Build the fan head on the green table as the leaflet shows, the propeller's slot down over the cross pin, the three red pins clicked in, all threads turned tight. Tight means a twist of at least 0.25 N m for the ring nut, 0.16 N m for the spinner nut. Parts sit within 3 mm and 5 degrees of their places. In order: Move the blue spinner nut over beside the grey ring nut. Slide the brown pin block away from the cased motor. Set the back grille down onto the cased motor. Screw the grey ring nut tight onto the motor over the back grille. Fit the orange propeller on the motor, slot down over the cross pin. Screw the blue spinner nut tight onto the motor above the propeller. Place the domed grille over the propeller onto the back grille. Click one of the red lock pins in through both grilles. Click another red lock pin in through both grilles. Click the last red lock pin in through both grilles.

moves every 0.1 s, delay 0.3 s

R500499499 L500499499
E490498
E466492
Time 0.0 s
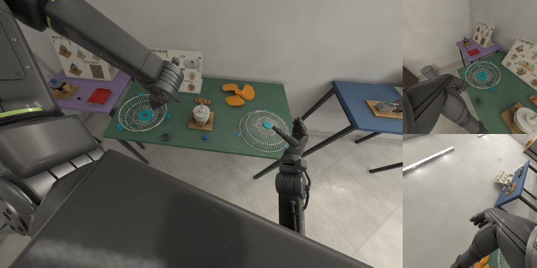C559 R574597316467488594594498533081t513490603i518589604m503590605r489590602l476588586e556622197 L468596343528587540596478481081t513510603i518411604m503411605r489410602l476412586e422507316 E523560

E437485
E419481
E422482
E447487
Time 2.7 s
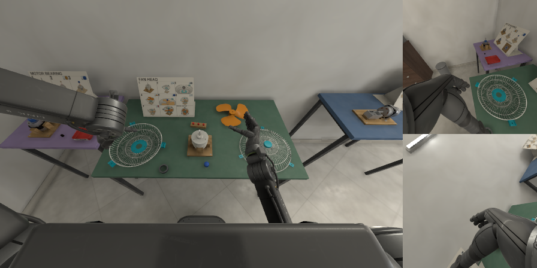C554 R536599338433488573574498567081t513490603i518589604m503590605r489590602l476588586e565624221 L428597321510587548596478519081t513510603i518411604m503411605r489410602l476412586e395508279 E500554

hold
R502499498
hold
hold
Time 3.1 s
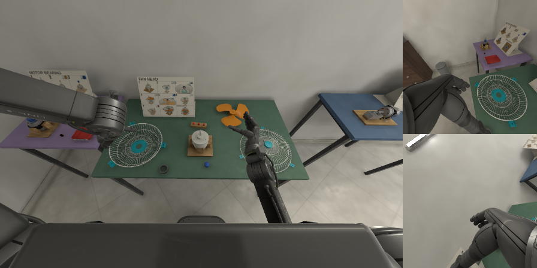C554 R536599338433488574574498567081t513490603i518589604m503590605r489590602l476588586e567624220 L428597321511587548596478520081t513510603i518411604m503411605r489410602l476412586e396508278 E500554

hold
hold
hold
Rr500496501
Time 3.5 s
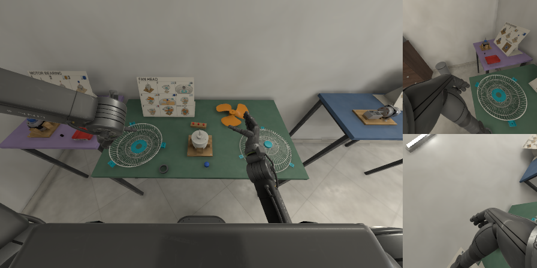C554 R536599338433488574574498567081t513490603i518589604m503590605r489590602l476588586e566624221 L428597321510587548596478519081t513510603i518411604m503411605r489410602l476412586e396508279 E500554

Ri501500500m501500500r500476499l501487505
Ri502500500r501449481l504461502
Rm502500500r502450459l506446481
Rr503469456l504459462
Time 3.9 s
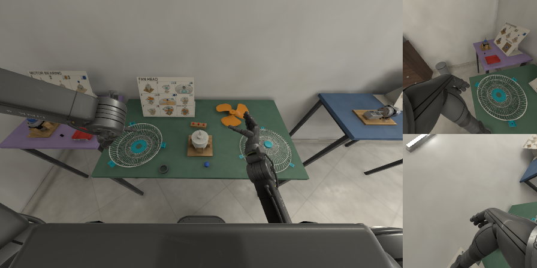C554 R536599338433488574574498567081t513490603i518589604m503590605r489589602l476588586e566624221 L428597321510587548596478519081t513510603i518411604m503411605r489410602l476412586e396508279 E500554

Rr502492471l503482463
hold
Rr500501497
R499503500498500497500t500504501i500493501m500496500r500500498l500501498
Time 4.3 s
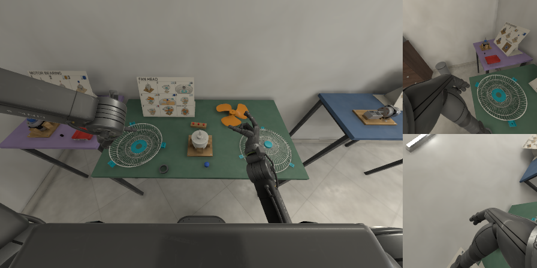C554 R536599338433488574574498567081t513490603i520589604m505590605r492534567l482534571e567624220 L428597321510587548596478520081t513510603i518411604m503411605r489410602l476412586e396508278 E500554

R494511502493501489500t500510501i500487501m500490500r500500499
R490521503487502480500t500511501i500486501m500488500
R486530505483502472500t500512500i500495500m500488500
R484536506480501468500t500505500i500496500m500495500
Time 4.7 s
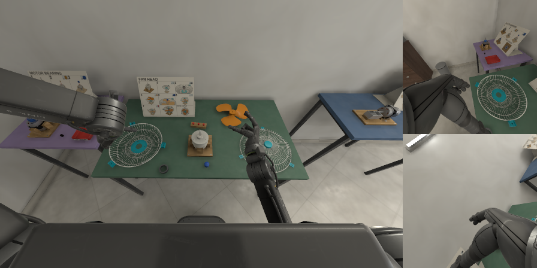C554 R536599338433489574574498567081t513490603i520587605m505589605r492534556l482532551e567624221 L428597321510587548596478519081t513510603i518411604m503411605r489410602l476412586e396508279 E500554

R483540506479501465500i500499500m500499500e523496536
R482543506479500464500t500512500i500492500m500494500r500500499l501500499e515498538
R481546506479498464500t500503500i501500500m500499500r499500500l501500500e505499538
R480550507479497464500t500512500i500496500m500494500r500500499l501500499e497501538
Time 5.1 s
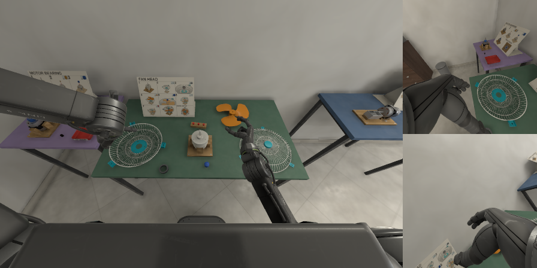C554 R532608340436518575574490566060t513503604i520576606m505575605r492534556l482533550e574623227 L428597321510587548596478519081t513510603i518411604m503411605r489410602l476412586e396508279 E500554

R479554507479495464500t500495500i500503500m500501500r500500501l500499500e490502537
R479558506480494465500e485502535
R479563504480493467500e481502532
R479566501480492471500e479502528
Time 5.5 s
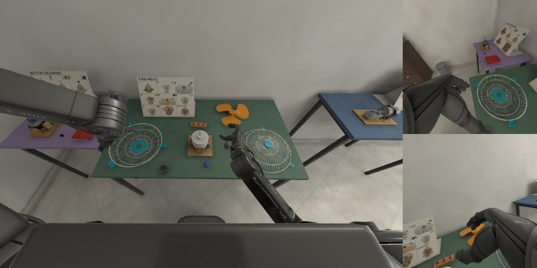C554 R526624342450557566568478570050t513510605i520572606m505573605r491534555l482533550e577623238 L428597321510587548596478520081t513510603i518411604m503411605r489410602l476412586e396508278 E500554

R480568498481491475500t500499500l500501500e478502524
R481568495482490479500e478501520
R482568492483490483500e479501517
R482569488483491487500r500500499e478501515
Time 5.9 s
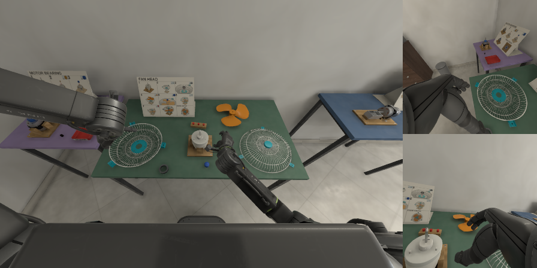C554 R520645343473584547553472580056t513505605i520573606m505573605r492534556l482532550e571624248 L428597321510587548596478520081t513510603i518411604m503411605r489410602l476412586e396508278 E500554

R483569485482491489500
R483566484480492490500
R484559485480492490500
R486546488482494491500
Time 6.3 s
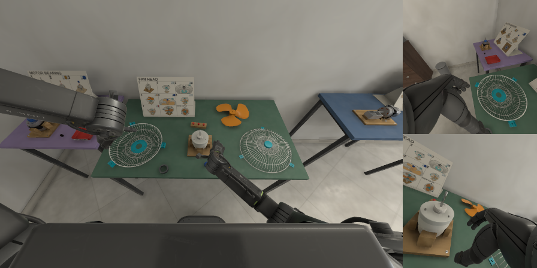C554 R514668341488595527539479590056t513505605i520573606m505573605r492534556l482533550e564624254 L428597321510587548596478520081t513510603i518411604m503411605r489410602l476412586e396508278 E500554

R491528492488496494500
hold
hold
hold
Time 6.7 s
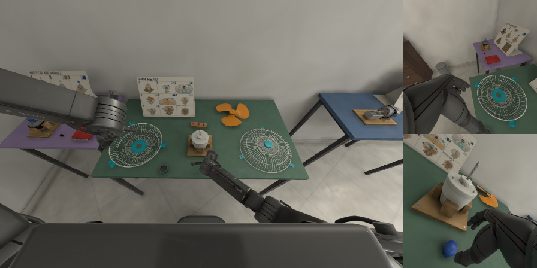C554 R509688336497600506530495595056t513505605i520573606m505573605r492534555l482533550e555624259 L428597321510587548596478520081t513510603i518411604m503411605r489410602l476412586e396508278 E500554

R501500499
hold
hold
hold
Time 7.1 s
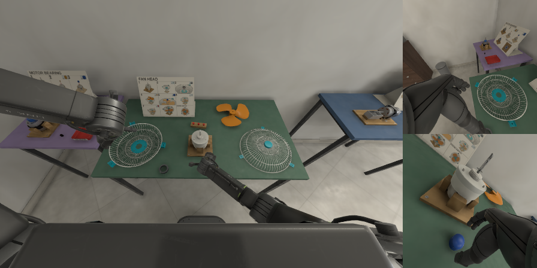C554 R508692335500600500528500596056t513505605i520573606m505573605r492534555l482533550e553623261 L428597321510587548596478519081t513510603i518411604m503411605r489410602l476412586e396508278 E500554

hold
hold
hold
R502499499
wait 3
R500509499t500501500m500498500
R500518499t500504500i500496500m500495500
R500525499
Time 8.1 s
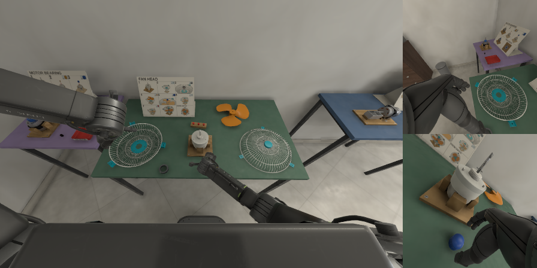C554 R508692335500600500528500596056t513505605i520573606m505573605r492534555l482533550e553623261 L428597321510587548596478519081t513510603i518411604m503411605r489410602l476412586e396508278 E500554

R501525500t500504500m500495500
R500518500t500504500i500496500m500495500
R501510499500500500500i500496500m500495500
Rt500504500i500496500m500495500
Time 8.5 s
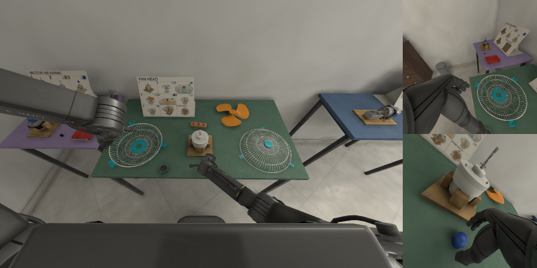C554 R508696335500600500528500596050t513507605i520571606m505570605r492534555l482533550e551623261 L428597321510587548596478520081t513510603i518411604m503411605r489410602l476412586e396508278 E500554

Rt500504500i500495500m500495500
Rt500504500i500495500m500495500
Rt500504500i500494500m500495500
Rt500505500i500494500m500495500
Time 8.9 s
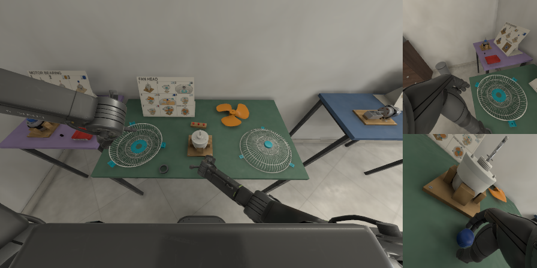C554 R508701335500600500528500596042t513511605i520566606m505564605r492534555l482533550e548623262 L428597321510587548596478519081t513510603i518411604m503411605r489410602l476412586e396508278 E500554

Rt500505500i500494500m500495500
Rt500505500i500494500m500495500
Rt500500499i500493500m500499500
Rt500511498i499495499m500495498
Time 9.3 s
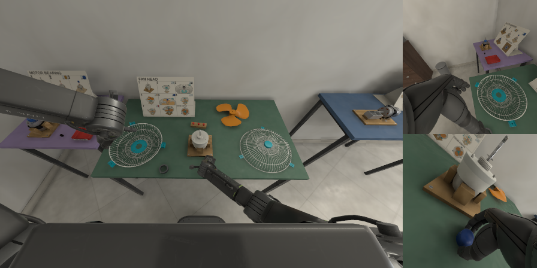C554 R508701335500600500528500596031t513516605i520560606m505558605r492534555l482533550e548623262 L428597321510587548596478519081t513510603i518411604m503411605r489410602l476412586e396508278 E500554

Rt501522494i499491497m500491496r500500498l500500498
Rt503530490i498488495m499488494l501500498
Rr500500497
Rt503528491i498485495m499487495l501501498
